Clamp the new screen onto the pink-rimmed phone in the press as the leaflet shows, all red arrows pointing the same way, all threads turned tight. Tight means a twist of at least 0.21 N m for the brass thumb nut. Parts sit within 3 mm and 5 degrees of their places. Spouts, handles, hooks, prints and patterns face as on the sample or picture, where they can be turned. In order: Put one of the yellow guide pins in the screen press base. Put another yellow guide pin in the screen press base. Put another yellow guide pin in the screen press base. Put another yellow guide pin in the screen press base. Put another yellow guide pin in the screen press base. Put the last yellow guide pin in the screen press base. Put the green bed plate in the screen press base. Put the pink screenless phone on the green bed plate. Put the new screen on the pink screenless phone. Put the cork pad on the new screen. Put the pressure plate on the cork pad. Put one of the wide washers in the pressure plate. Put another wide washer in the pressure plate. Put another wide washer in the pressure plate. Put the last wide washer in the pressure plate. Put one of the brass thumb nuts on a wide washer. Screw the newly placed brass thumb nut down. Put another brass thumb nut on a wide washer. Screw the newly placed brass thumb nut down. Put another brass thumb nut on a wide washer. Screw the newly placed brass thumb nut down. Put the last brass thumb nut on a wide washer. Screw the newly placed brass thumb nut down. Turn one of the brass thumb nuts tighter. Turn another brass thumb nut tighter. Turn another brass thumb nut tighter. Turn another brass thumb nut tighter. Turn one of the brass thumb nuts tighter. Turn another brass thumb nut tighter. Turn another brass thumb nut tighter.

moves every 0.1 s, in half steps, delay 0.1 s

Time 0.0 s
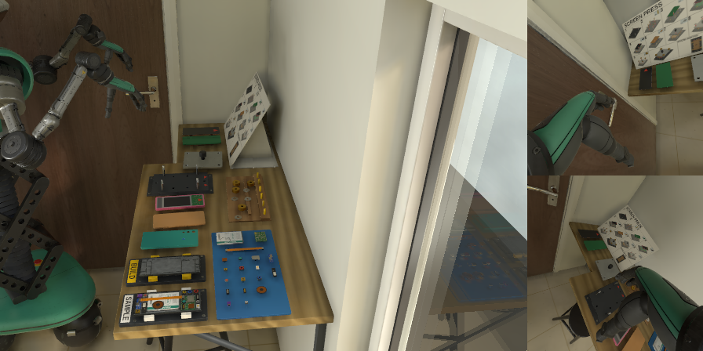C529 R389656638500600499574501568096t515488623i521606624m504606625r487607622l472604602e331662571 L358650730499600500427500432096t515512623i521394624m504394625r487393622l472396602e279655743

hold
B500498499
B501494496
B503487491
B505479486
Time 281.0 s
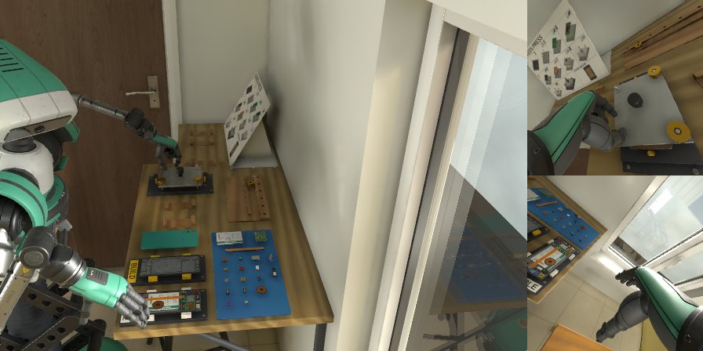C529 R434683429500600499599501513096t515488623i521606624m504606625r487607622l472604602e360701416 L420713649500600500412500453015t521472623i515427625m506457574r490460566l479461559e316644650

L496502546t492509501
L516502545
L535502529t492495500
L542500512t495490500
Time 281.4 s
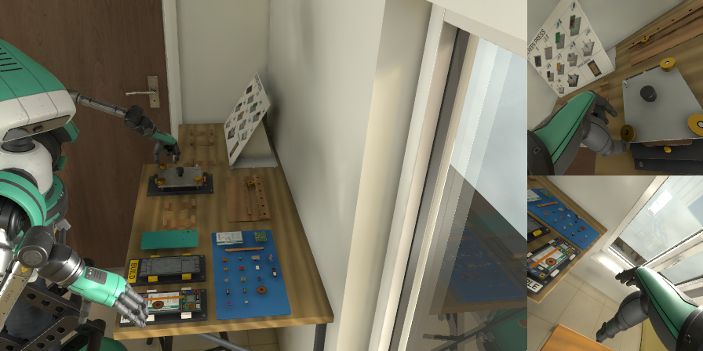C529 R433683430500600499599500513096t515488623i521606624m504606625r487607622l472604602e360701416 L419713657500600500412499453033t514490625i515427625m506457574r490460566l479461559e314642649

L535498485t499488500
L521498467t503489499
L500500458t507493499
L480500459t507499500
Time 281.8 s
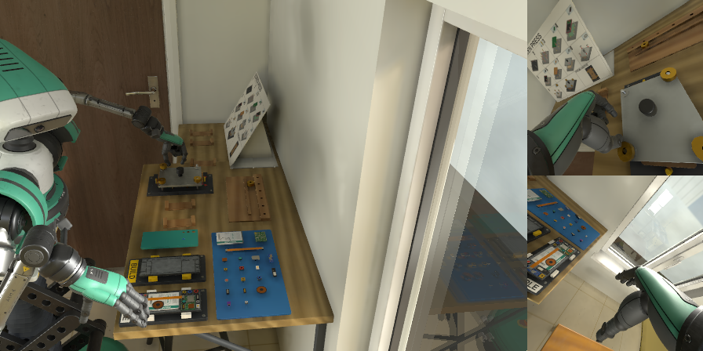C529 R434683430500600499599500513096t515488623i521606624m504606625r487607622l472604602e360701416 L425713654500600500412500453017t509475624i515427625m506457574r490460566l479461559e320645652

L463502472t507504501e469492487
L454502488t504509502
L454502502t500512502
L460500506t497513502
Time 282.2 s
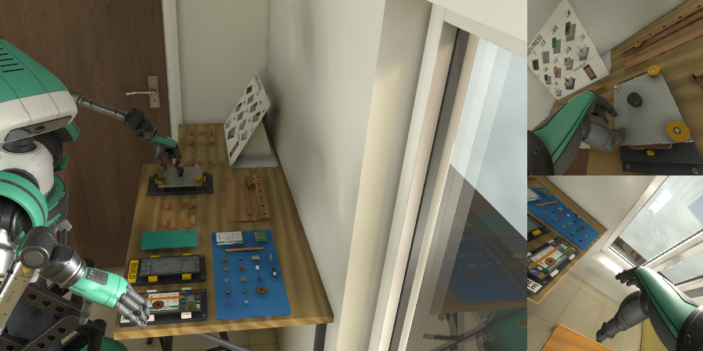C529 R434683430500600499599501513096t515488623i521606624m504606625r487607622l472604602e360702416 L419713649500600500412500453015t521472623i515427625m506457574r490460566l479461559e315644650

L474500507t494509501
L490500504500500500500t496503500
Lt498498500
L500500500
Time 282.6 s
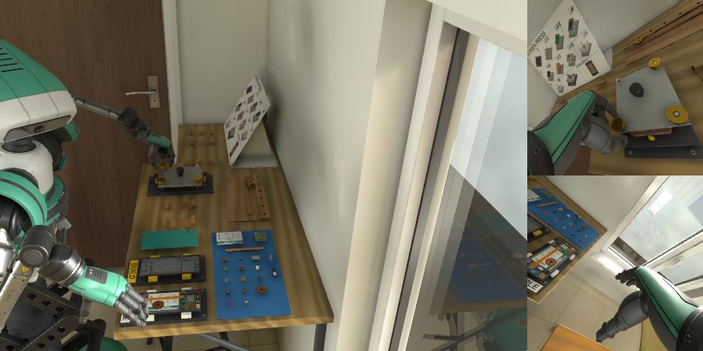C529 R433683430500600499599500513096t515488623i521606624m504606625r487607622l472604602e360702416 L415713650500600500412500453025t515482625i515427625m506457574r490460566l479461559e310641647

hold
hold
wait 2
L507500514
L515500529
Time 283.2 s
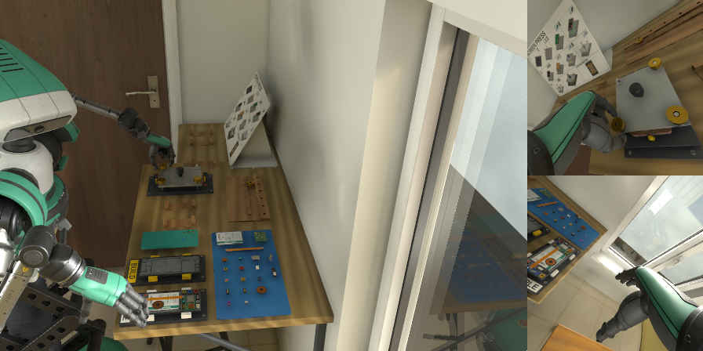C529 R433683430500600499599500513096t515488623i521606624m504606625r487607622l472604602e360702416 L415713650500600500412500453022t515479625i515427625m506457574r490460566l479461559e310641647

L522500537
L529500535t500498499
L537500524t500494499
L542500506t502492499
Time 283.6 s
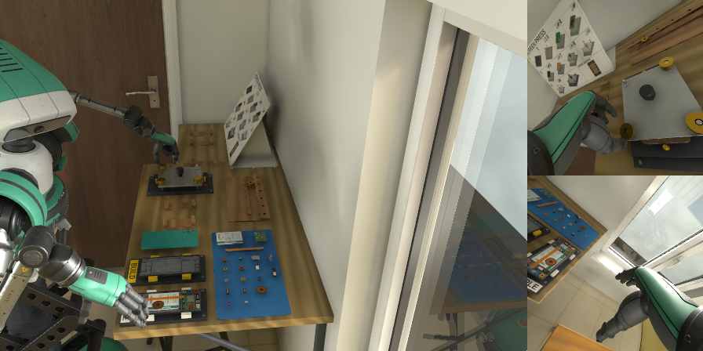C529 R433683430500600499599500513096t515488623i521606624m504606625r487607622l472604602e360702416 L418713656500600500412500453028t513485625i515427625m506457574r490460566l479461559e314643649

L535500483t503492499
L521498467t504494499
L500500460t503498500
L480500461t503501501
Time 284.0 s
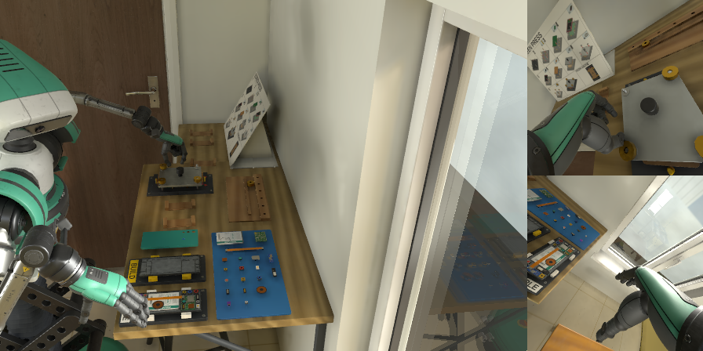C529 R434683430500600499599500513096t515488623i521606624m504606625r487607622l472604602e360702416 L425713655500600500412500453017t514474623i515427625m506457574r490460566l479461559e320646652

L465500475t502504501
L458502490t500508502
L463502514t497510502
L475502533t495510501
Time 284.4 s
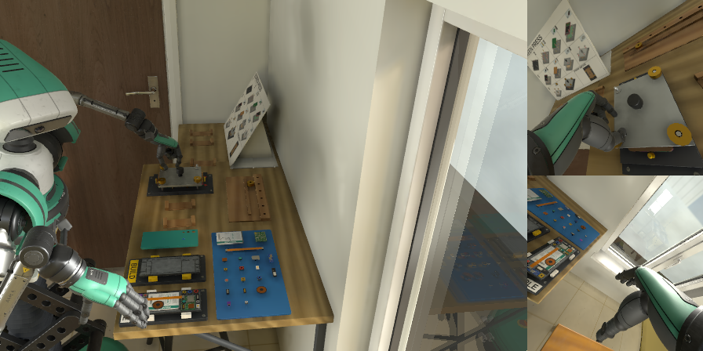C529 R434683430500600499599501513096t515488623i521606624m504606625r487607622l472604602e360702416 L420713649500600500412500453014t520471623i515427625m506457574r490460566l479461559e316643650

L496502546t491508501
L516502547t490501500e512514508
L535500533t491494499
L542500512t496490499
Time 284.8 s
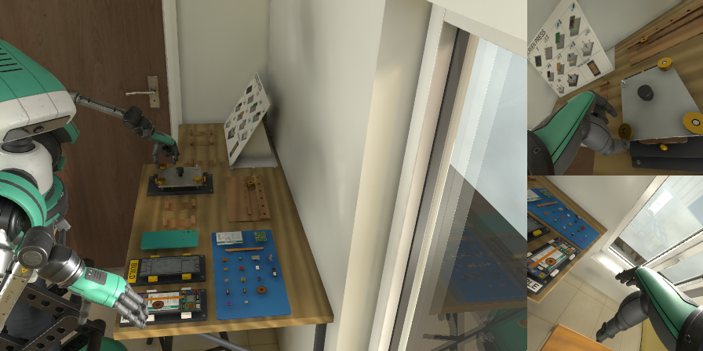C529 R433683430500600499599500513096t515488623i521606624m504606625r487607622l472604602e360702416 L418714656500600500412500452032t515489625i515427625m506457574r490460566l479461559e314643649

L537500486t500490499
L521498467t502493499
L500498458t504496500
L478500461
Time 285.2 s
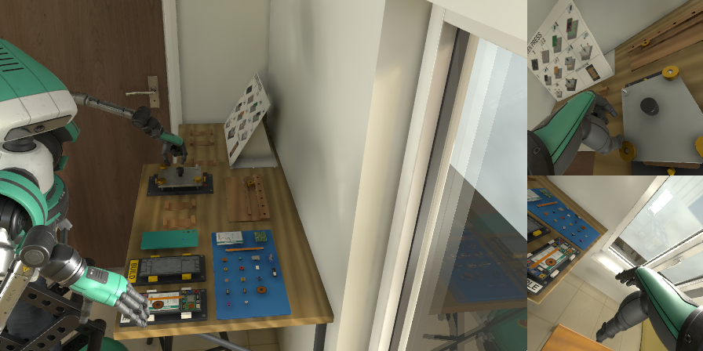C529 R434683430500600499599501513096t515488623i521606624m504606625r487607622l472604602e360701416 L425714655500600500412500453019t509476623i515427625m506457574r490460566l479461559e320646652

L463502474t505505501
L456502490t503510502
L461504514t500515503
L473502535t495515502
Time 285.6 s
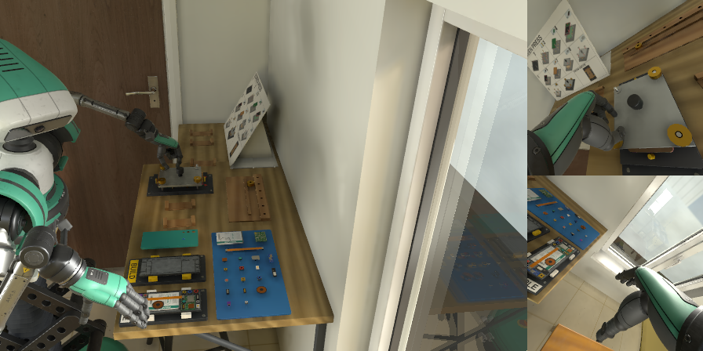C529 R434683430500600499599501513096t515488623i521606624m504606625r487607622l472604602e360701416 L421713649500600500412500453011t520468622i515427625m506457574r490460566l479461559e316643650

L494502548t492512501
L516502547t490504500
L535502533t491496500
L543500514t495491499
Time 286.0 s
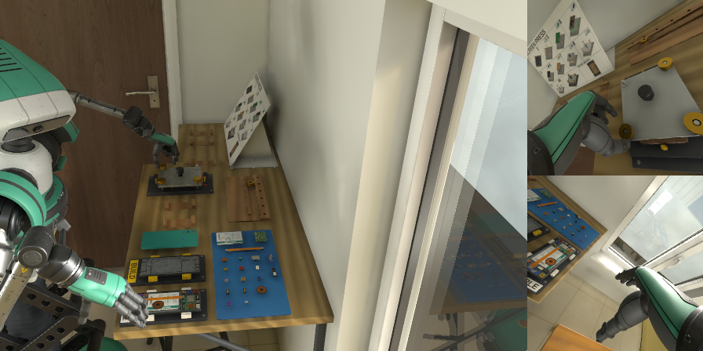C529 R433683430500600499599500513096t515488623i521606624m504606625r487607622l472604602e360701416 L418714656500600500412500452034t516491625i515427625m506457574r490460566l479461559e314642649

L537498488t499489499
L521498467t502491499
L498500456t504495500
L478500457t506498501
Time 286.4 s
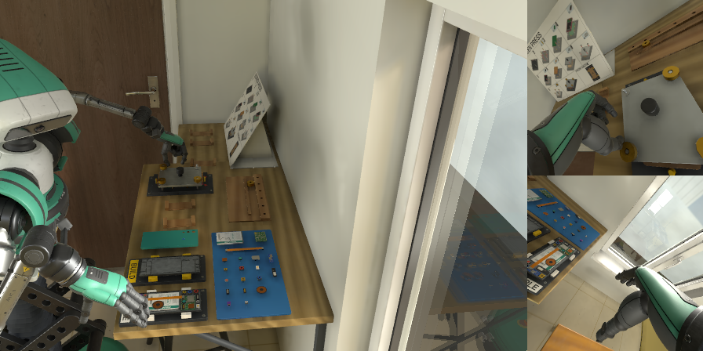C529 R434683430500600499599500513096t515488623i521606624m504606625r487607622l472604602e360701416 L426714655500600500412500453021t509478623i515427625m506457574r490460566l479461559e320645652

L461502472t506504502
L454502490t504509502e463484480
L459502514t500513502e463490482
L469502535t496514502e473490485
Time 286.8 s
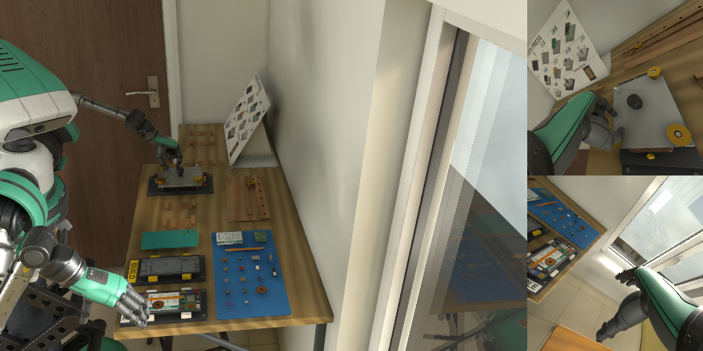C529 R434683430500600499599501513096t515488623i521606624m504606625r487607622l472604602e360702416 L421713649500600500412500453012t520469623i515427625m506457574r490460566l479461559e316643650

L482498543t492513501
L490498540t491509501
L497496526t489500500
Lt494497499
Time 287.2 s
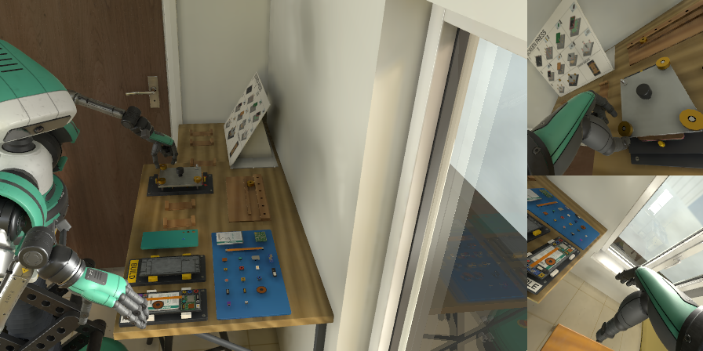C529 R433683430500600499599500513096t515488623i521606624m504606625r487607622l472604602e360702416 L416713655500600500412500452029t517486625i515427625m506457574r490460566l479461559e312641648

L500498500t498494499
Lt501494499
hold
hold
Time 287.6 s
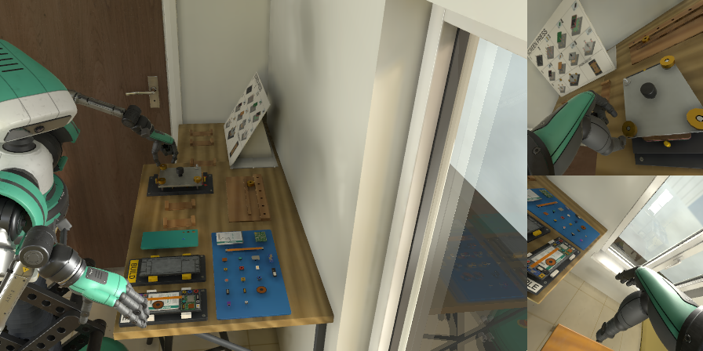C529 R434683430500600499599500513096t515488623i521606624m504606625r487607622l472604602e360702416 L416713656500600500412500453024t513481624i515427625m506457574r490460566l479461559e312641648

L500482500t501499500
L502462498500498500500t501499500i500502500
L514442497500490500500t501498500
L532434491500482500500t501494499i501507499m500500498r500499498l500500498
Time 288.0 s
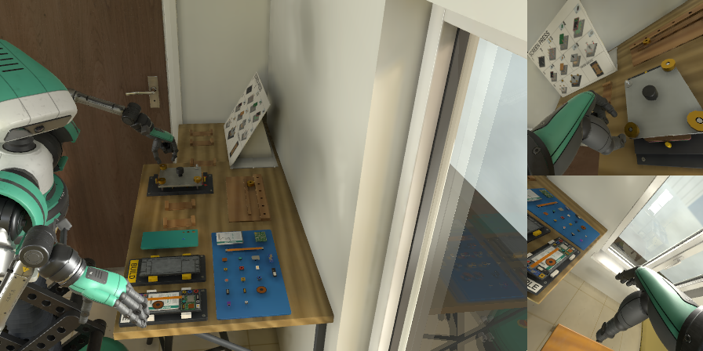C529 R434683430500600499599500513096t515488623i521606624m504606625r487607622l472604602e360702416 L417709656500600500412500452022t515479624i515427625m506457574r490460566l479461559e311641647

L565448487500474500500t500501500i500501500m500499500r500499500l501500500
L591468482500468500500t500497500i500504500
L607486478500466500500t500501501i500499501l500500501
L609494479500466500500t500498500i500503500
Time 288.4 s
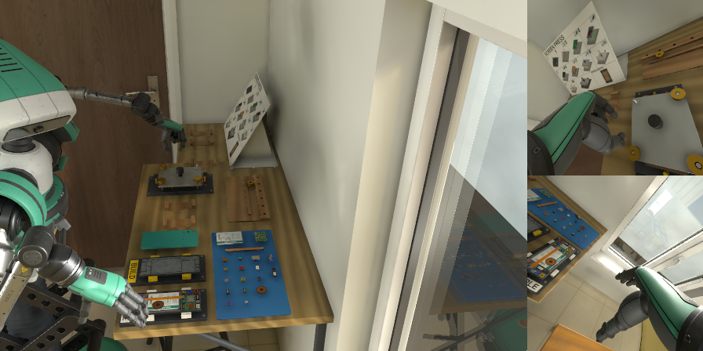C529 R433683430500600499599500513096t515488623i521606624m504606625r487607622l472604602e360702416 L428699653500600500422500438019t515477624i515430625m506456573r490459565l479461559e324647653

L609498479500464500500t500501500i500499500m500500501
L607500478500464500500e649568488
L607502476502466500500e643550472
L609502477502466500500
